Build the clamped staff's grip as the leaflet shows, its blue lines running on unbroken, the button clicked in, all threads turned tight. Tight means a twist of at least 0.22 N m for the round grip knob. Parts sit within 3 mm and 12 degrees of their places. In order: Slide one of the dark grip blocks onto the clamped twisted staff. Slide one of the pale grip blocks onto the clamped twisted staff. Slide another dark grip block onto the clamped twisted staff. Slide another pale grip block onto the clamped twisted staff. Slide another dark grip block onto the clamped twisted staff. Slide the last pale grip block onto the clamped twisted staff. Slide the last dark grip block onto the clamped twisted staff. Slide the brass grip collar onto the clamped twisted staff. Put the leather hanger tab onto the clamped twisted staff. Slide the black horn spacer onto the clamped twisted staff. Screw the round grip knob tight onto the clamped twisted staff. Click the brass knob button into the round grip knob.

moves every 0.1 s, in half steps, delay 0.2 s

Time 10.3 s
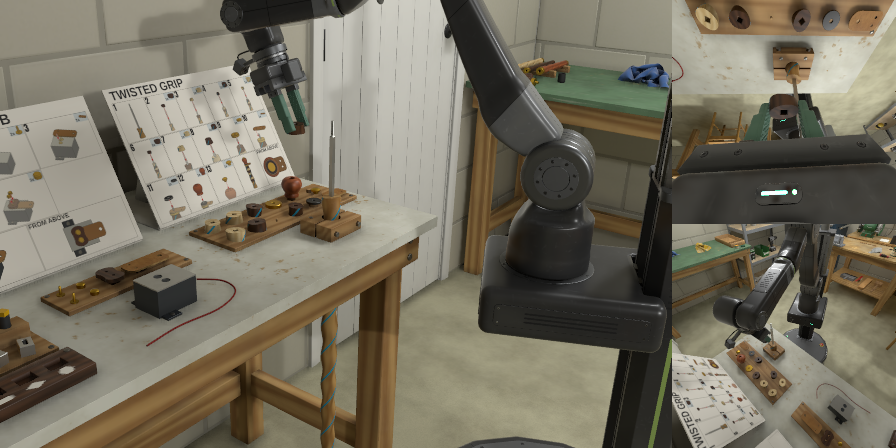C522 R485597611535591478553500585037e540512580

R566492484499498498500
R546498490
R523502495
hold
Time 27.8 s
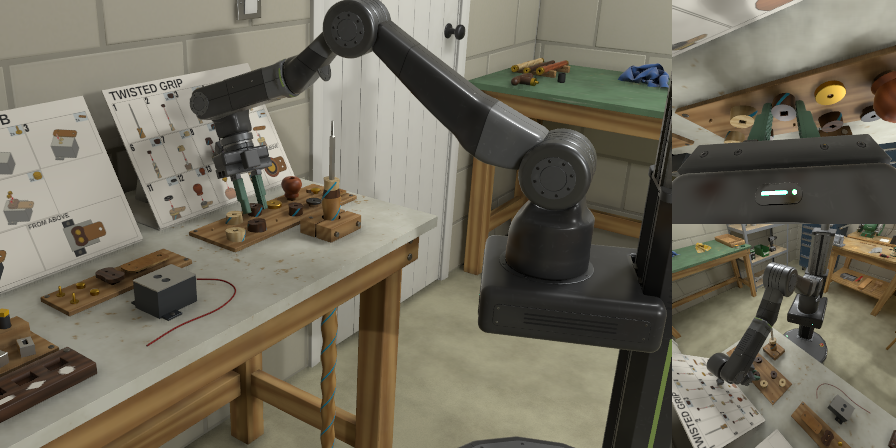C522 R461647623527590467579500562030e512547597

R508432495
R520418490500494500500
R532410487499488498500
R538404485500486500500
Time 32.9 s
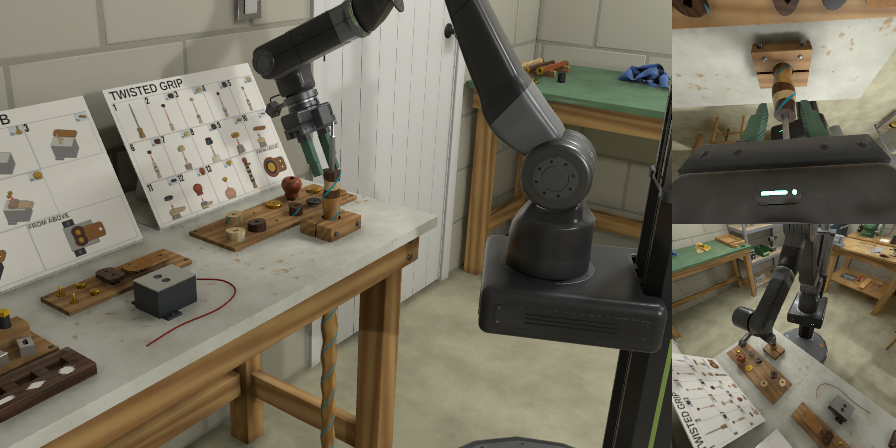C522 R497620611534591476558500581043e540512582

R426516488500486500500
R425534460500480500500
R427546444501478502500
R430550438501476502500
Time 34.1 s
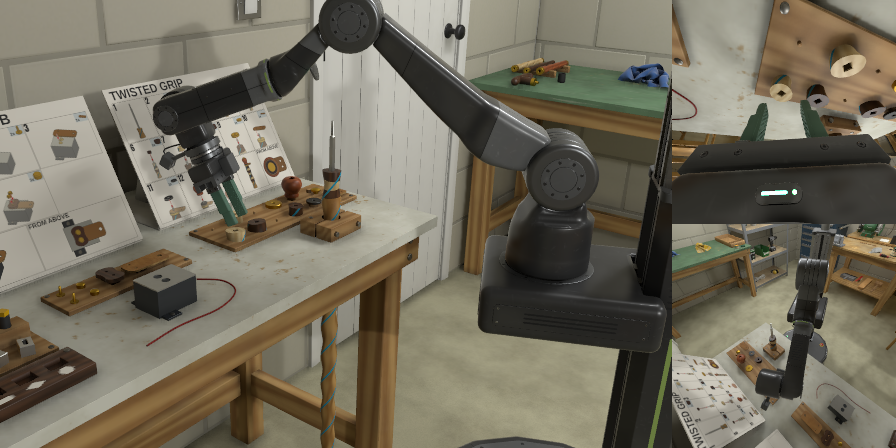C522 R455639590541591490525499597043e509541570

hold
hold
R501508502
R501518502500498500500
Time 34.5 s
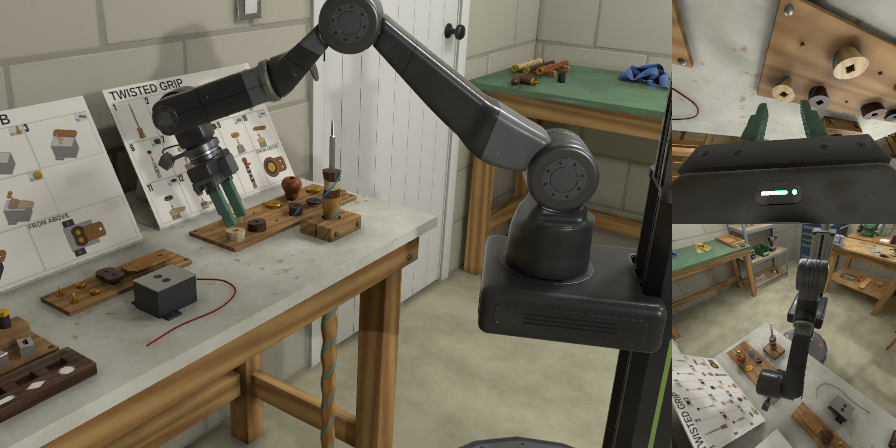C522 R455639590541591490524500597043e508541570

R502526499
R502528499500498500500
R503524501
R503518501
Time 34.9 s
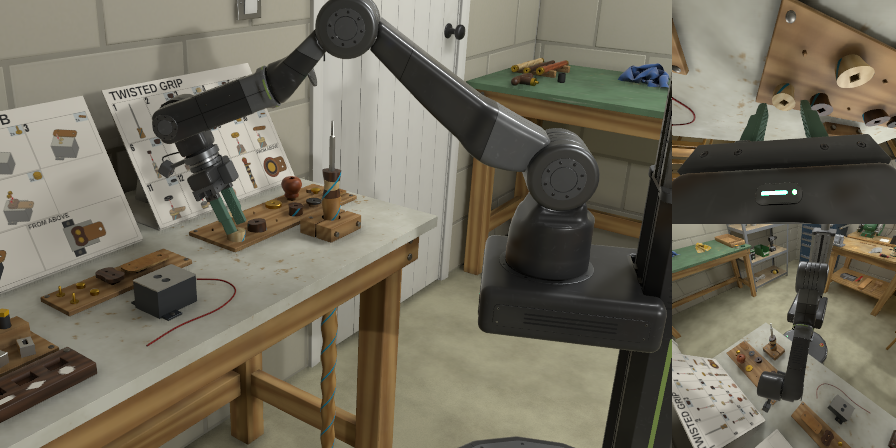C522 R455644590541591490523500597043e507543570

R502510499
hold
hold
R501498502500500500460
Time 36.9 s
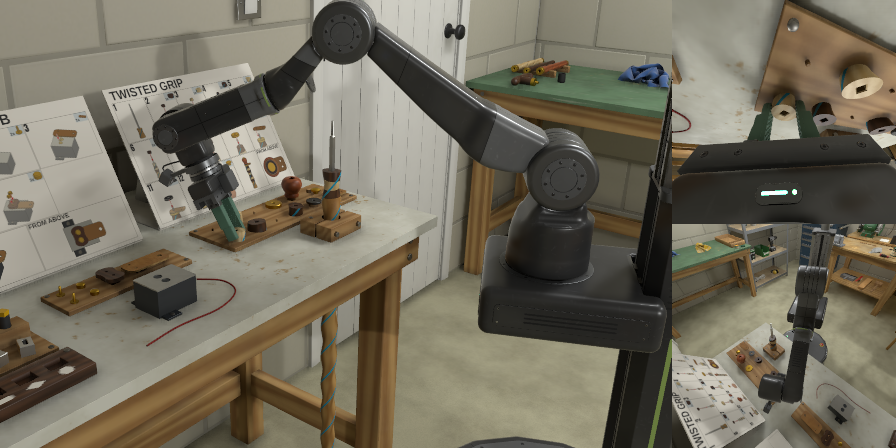C522 R455647590541590490523500597030e506545570

R507444503501498502500
R512430504500494500500
R526414507500488500500
R539404513500484500500
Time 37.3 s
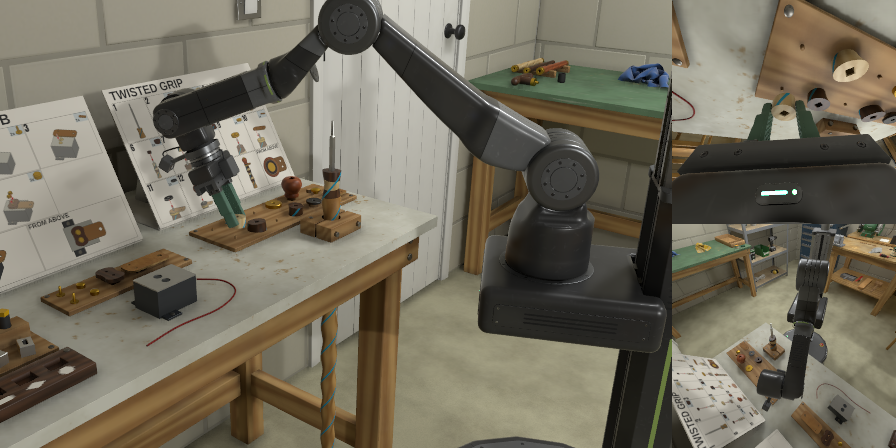C522 R456638591541591491522500598030e508541570

R544400517500482500500
R544400517499480498500
R543400516501480497500
R544400517502480499500
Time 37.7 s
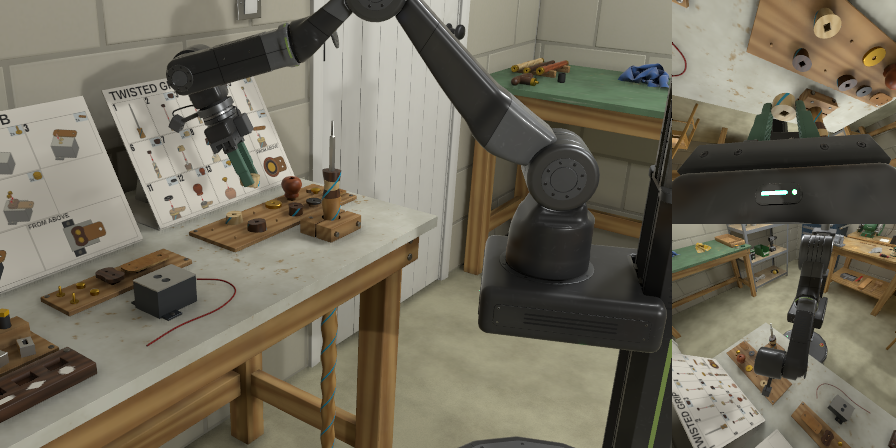C522 R464618594541591496510500600030e518528569

R549406518500480500500
R558414520500482500500
R575434526499484498500
R590458533499486498500
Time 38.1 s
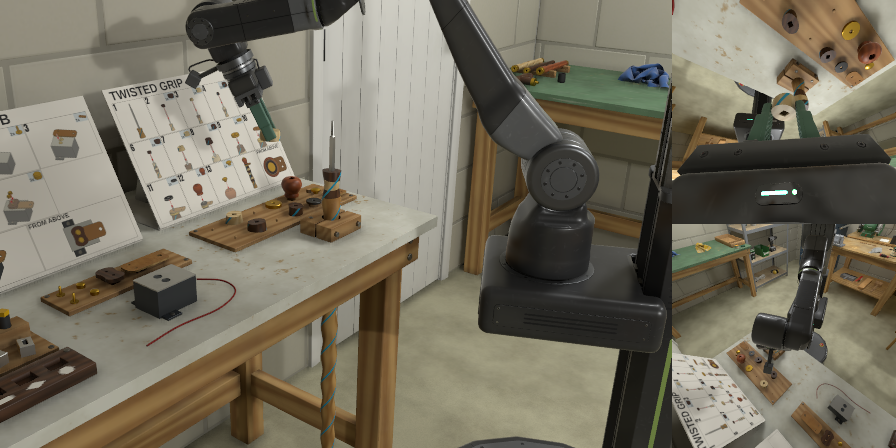C522 R474597598542591502494500600030e531516568

R597482538502490499500
R593496536502494499500
R571500526500496500500
R546500516500496500500
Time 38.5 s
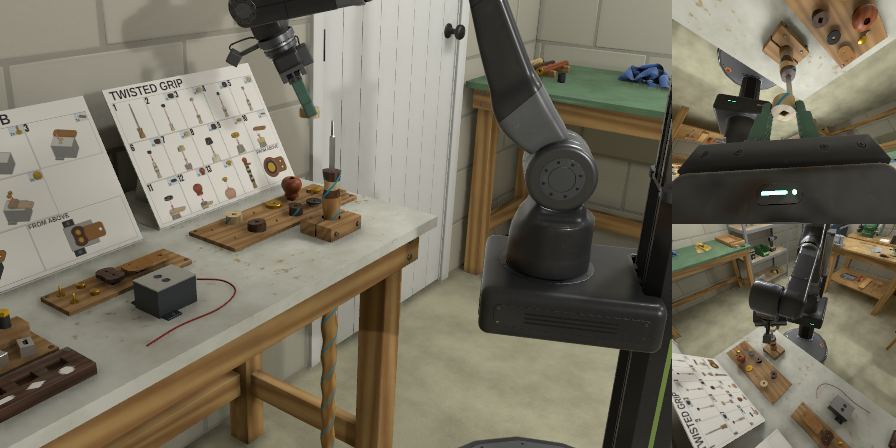C522 R493589605542591506485500599030e547506568

R523500507
hold
hold
R500508500
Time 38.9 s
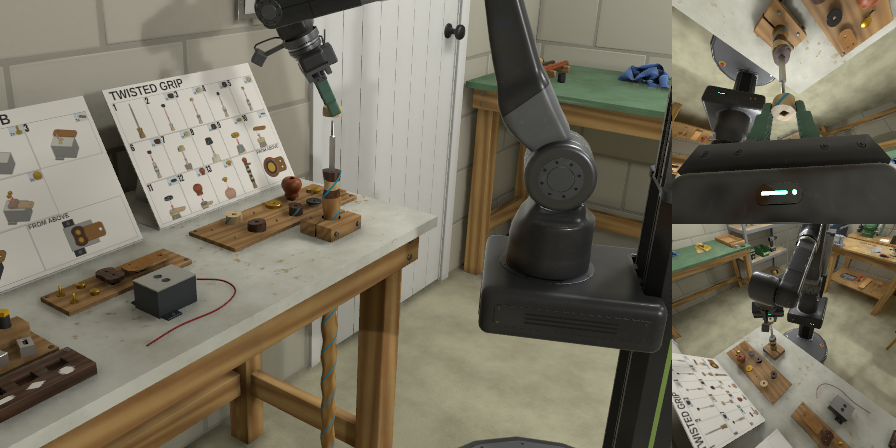C522 R502590608541591507483500599030e555502569

R502518499
R502524499
R502526499
R502530499
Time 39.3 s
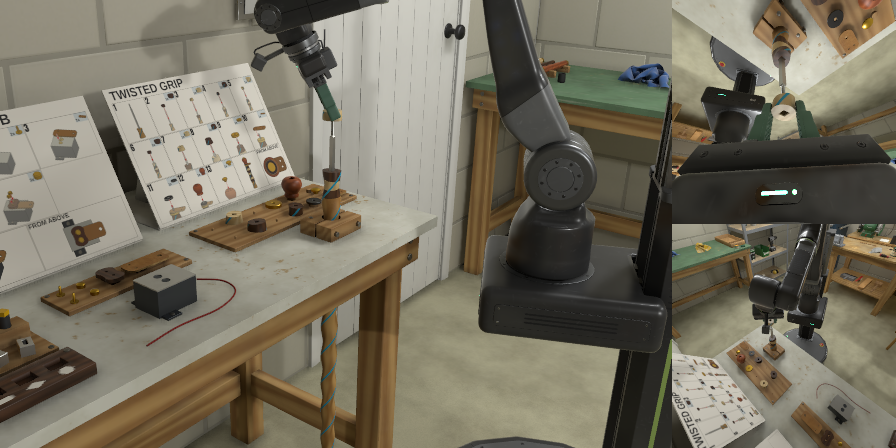C522 R502592608542591507483500599030e555502569

R502534499
R502532499
R502530499
R502542499
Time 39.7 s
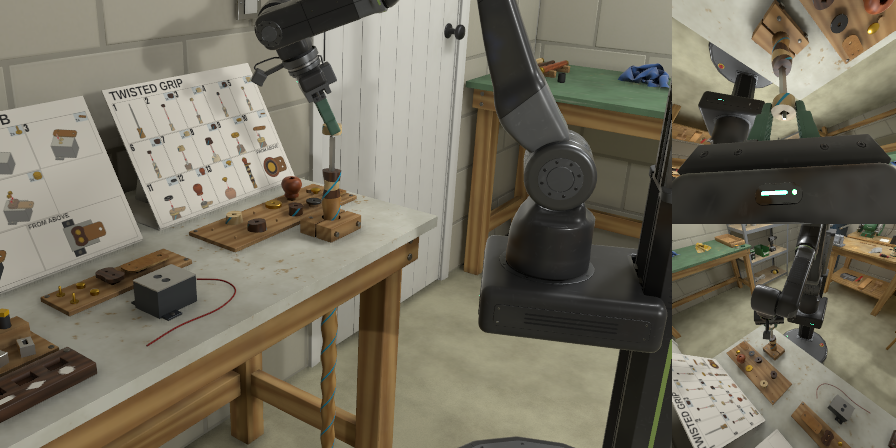C522 R501600608542591507483500599030e552503570

R500562500
R500560500
R500550500
R499536498
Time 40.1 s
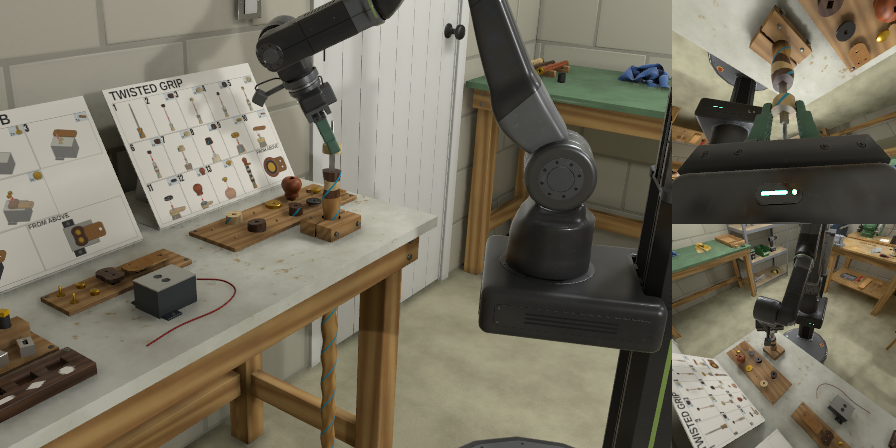C522 R502610608542591507483500599030e548506571

R499524498
R502512499
hold
hold
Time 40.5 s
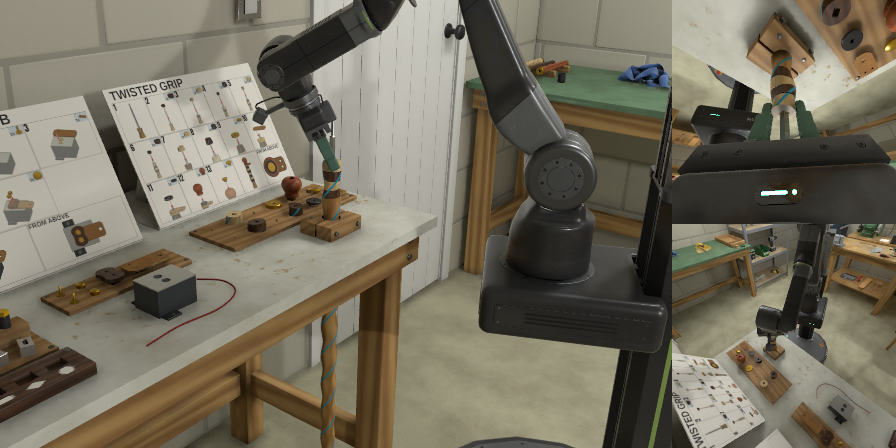C522 R502617608542591507483500599030e543508572

R499500498500500500513
hold
hold
R502498499
hold
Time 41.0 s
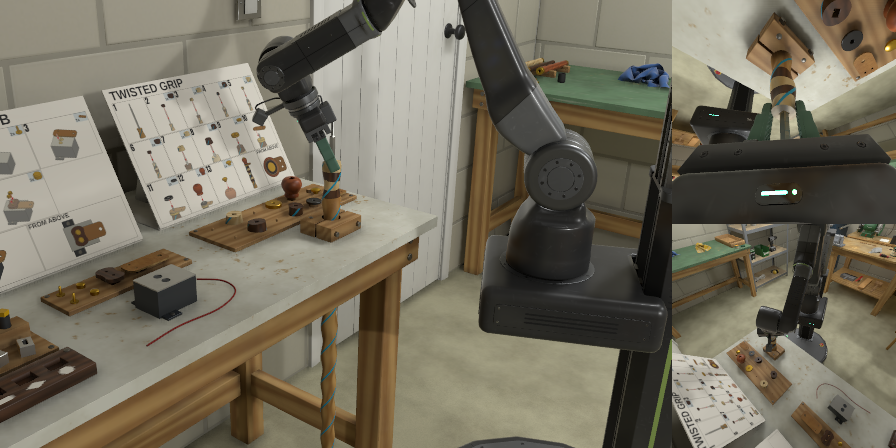C522 R502618608542590508483499599036e543508572

hold
hold
hold
R486494497
R471490495
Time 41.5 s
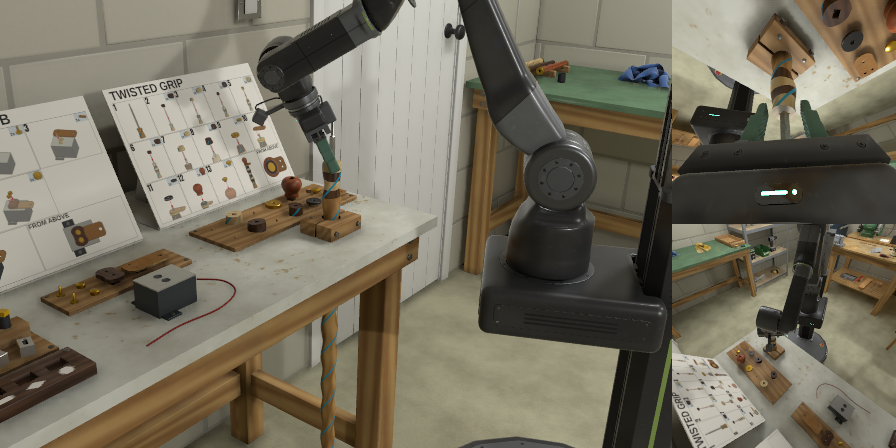C522 R502617608542591507483500599043e543508572

R455490496499500503500
R446496501498500508508
R454518517496500517500
R470544535496502524500
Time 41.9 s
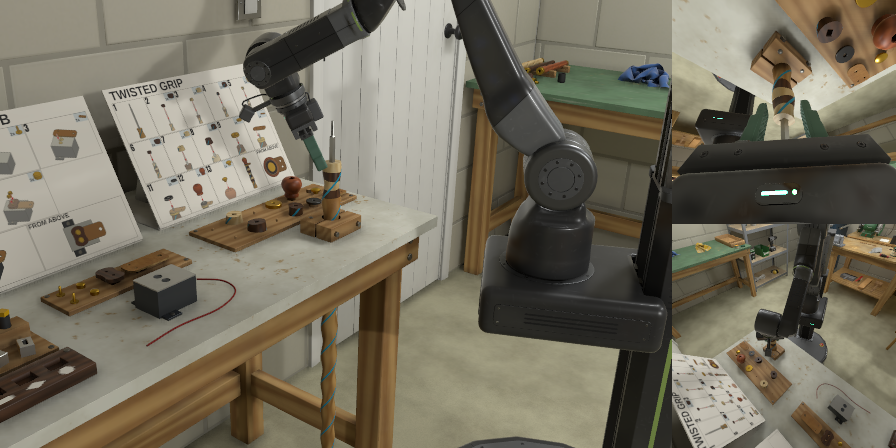C522 R494616608540591507483500599043e540510571

R478562547495502529500
R481570552495500534500
R481572552496500535500
R479566549495500534500
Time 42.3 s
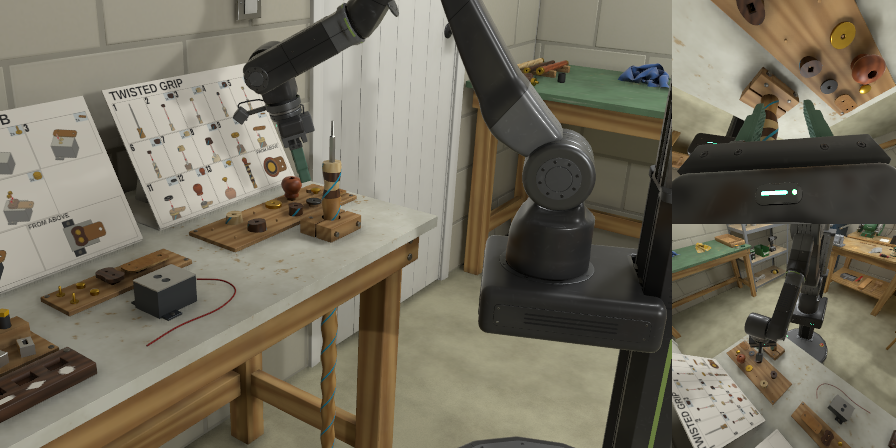C522 R486626616523597503484500599051e537513576

R486550537495500527500
R492530524498500515500
R497512511500500507500
R501504502
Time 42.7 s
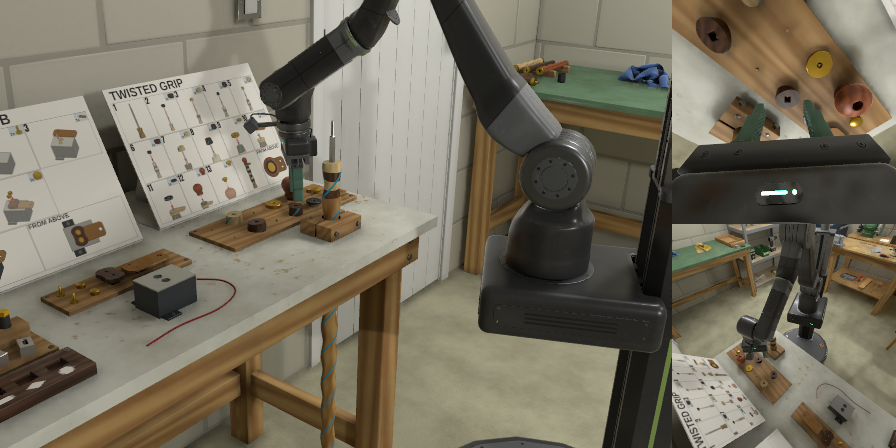C522 R482639625502600500484500599051e535516584

hold
hold
R502508499
R502518499
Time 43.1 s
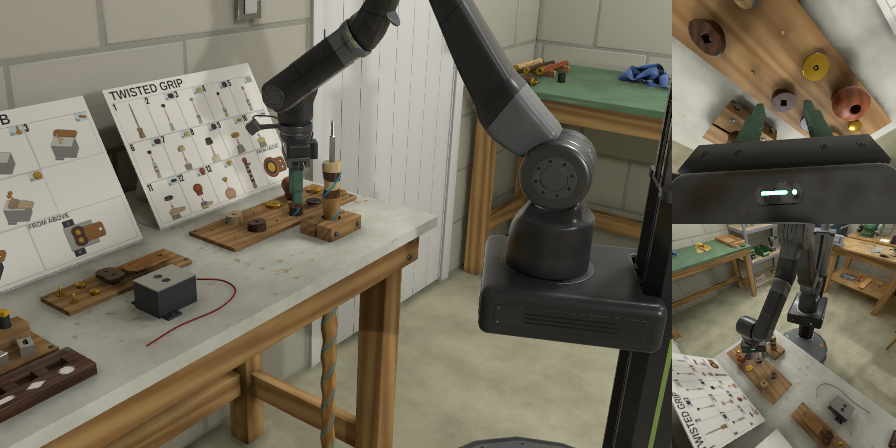C522 R482640626500600500484500599051e535517586

R502526499500498500500
R502526499
R502524499
R502518499
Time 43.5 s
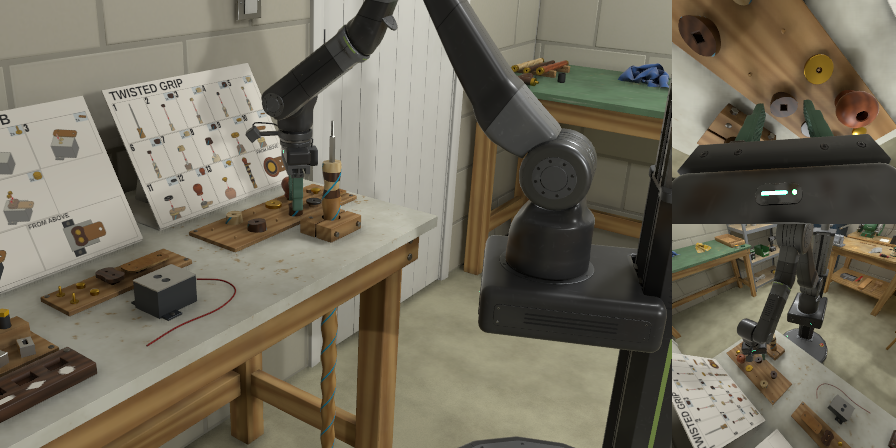C522 R482645626500600500483500599051e533519586

R502510499
R502502499
hold
R502498499501500502460
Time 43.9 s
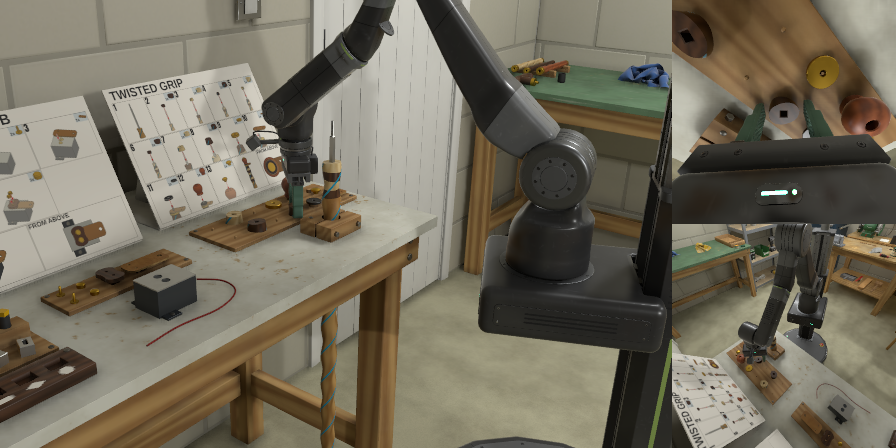C522 R482649626500600500483500599051e531521587

R502498499501500502460
R502498499500500500460
hold
R502498499500500500460
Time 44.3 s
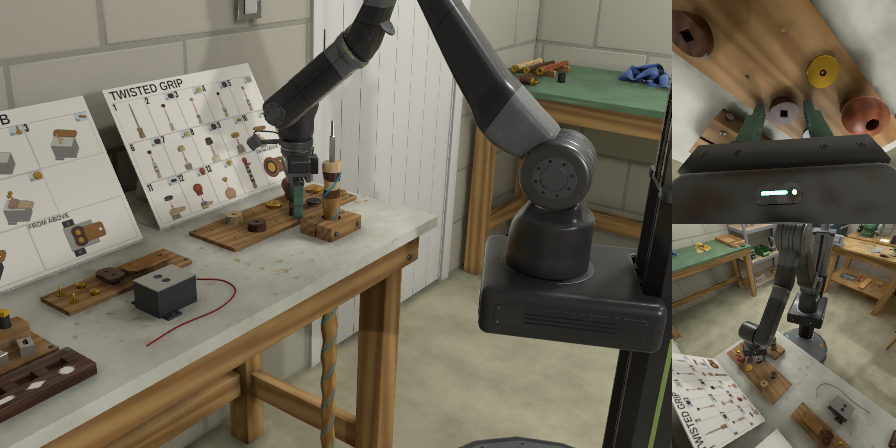C522 R482648626500600500483500599051e531521587

R502498499500500500490
R502498499500500500490
R502498499500500500490
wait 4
R500482500
R502462499
R504442495500504500500
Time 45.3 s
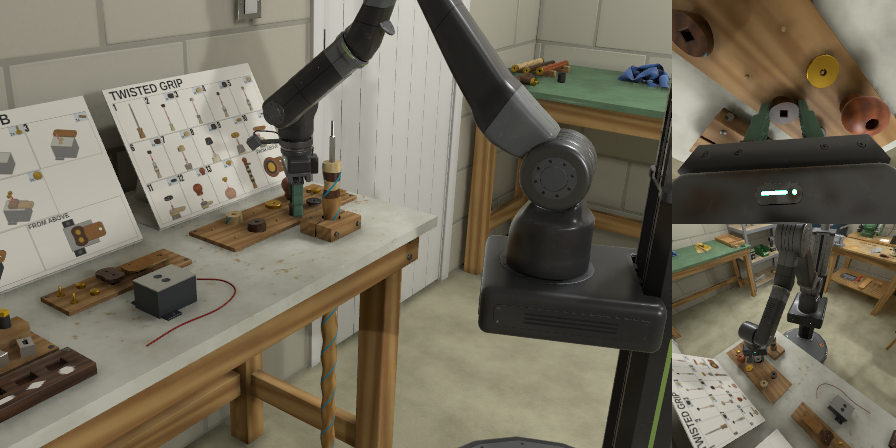C522 R482648626500600500483500599037e531521587

R507428493500510500500
R510412489500522500500
R516402485500532500500
R520398483500536500500
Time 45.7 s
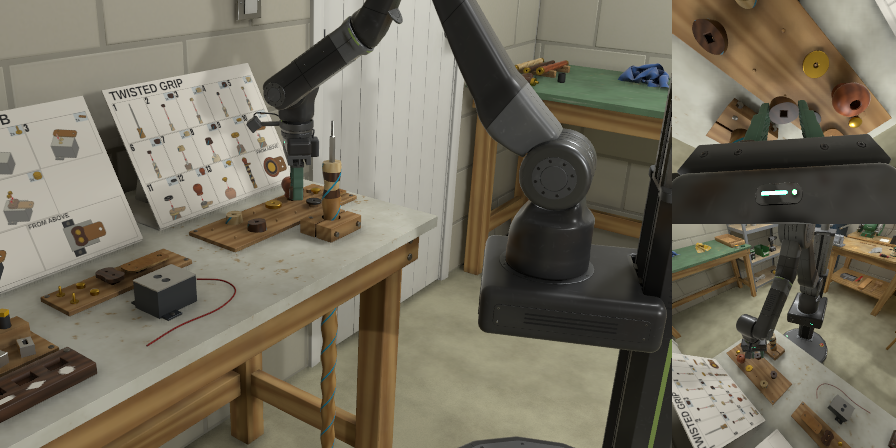C522 R483639626500600500485500599037e537515584

R519398481500538500500
R517398482499538498500
R519398481499538498500
R520402480500536500500
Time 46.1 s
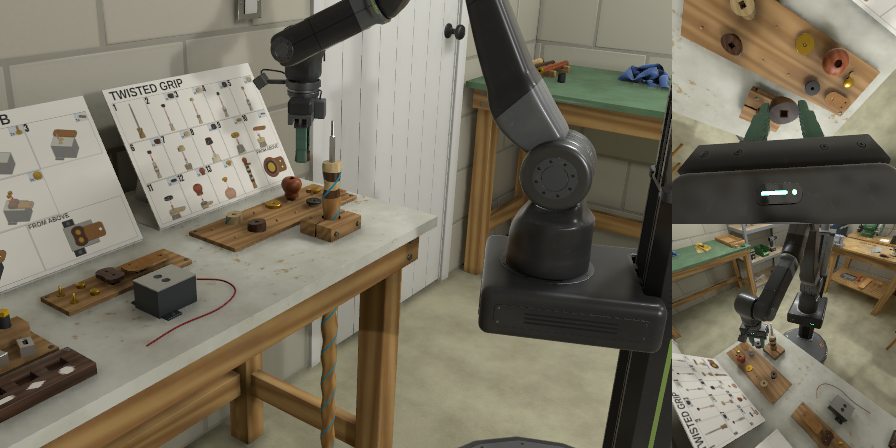C522 R486618623499600501510499600037e551505578

R527414476500534500500
R542442462500532500500
R552472451500526500500
R548490456499518498500
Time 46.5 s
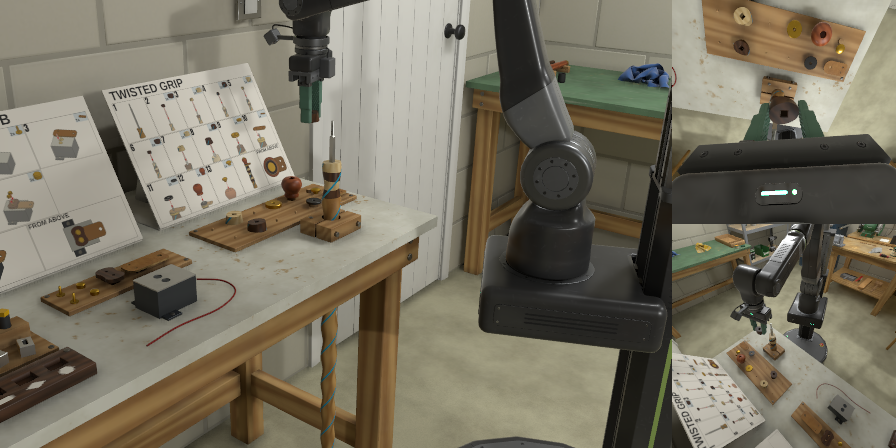C522 R491594618500600501540500592037e563499572

R535498469499510498500
R517502482500504500500
hold
hold
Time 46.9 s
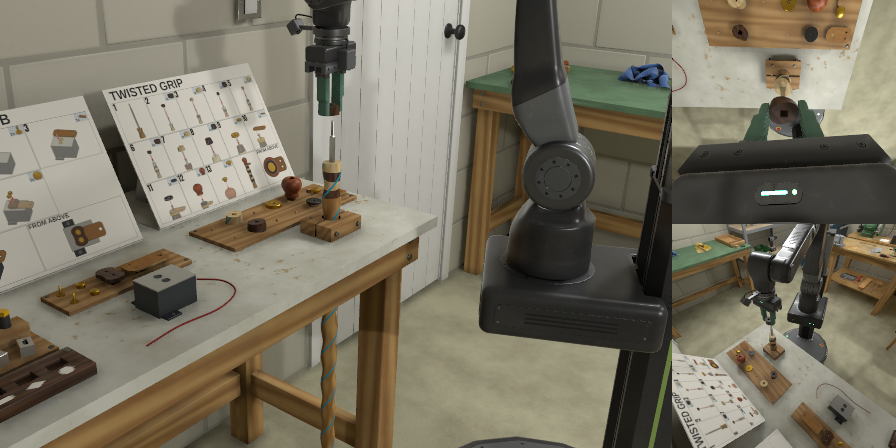C522 R500590609500600501553499585037e574495567

hold
R503508501
R503518501
R502526499
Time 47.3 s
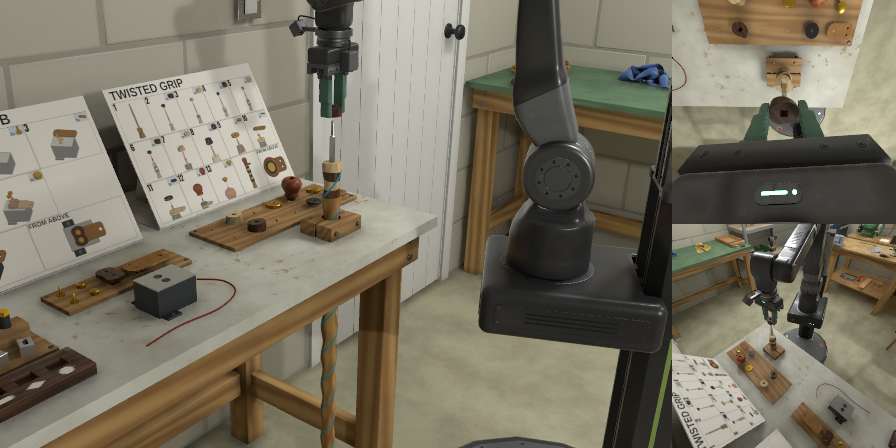C522 R501591608500600501554499584037e575495566

R500530500
R500534500
R502536499
R502536499
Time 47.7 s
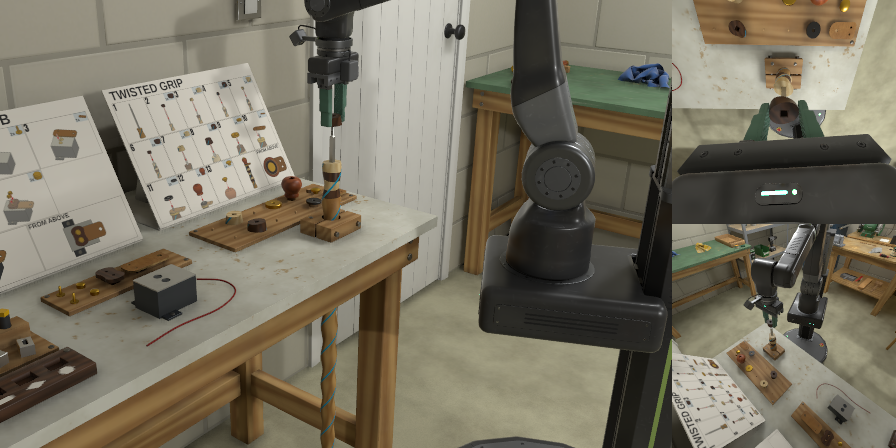C522 R501596608500600501554499584037e573496567

R502536499
R502546499
R500550500
R500542500
